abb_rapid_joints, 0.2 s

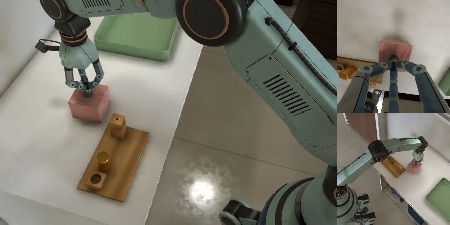R joints -5 42 64 0 66 94, 600 56 112, -3 1 -100, 1 -100 -1, 8, tips 0 -13 145, 10 5 145, -10 6 146. Torso joints 217. Base. Camera 120 394 733, 32 -51 -80, -81 -59 5
MoveAbsJ [-4.9,42.0,64.0,-0.1,65.6,94.5], vmax, fine, tool0;
g_MoveTo 7.8;
Set_thumb [0.0,-12.6,145.5];
Set_index [10.0,5.3,145.4];
Set_middle [-10.3,5.7,145.6];
Set_torso [217.2];
Set_base [0.0,0.0,0.0];

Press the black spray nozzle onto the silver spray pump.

MoveAbsJ [-4.9,42.2,63.7,-0.1,65.8,94.5], vmax, fine, tool0;
g_MoveTo 0.0;
Set_thumb [0.0,-10.6,144.5];
Set_index [7.6,3.3,143.9];
Set_middle [-7.3,3.7,144.1];
Set_base [0.1,0.0,0.0];
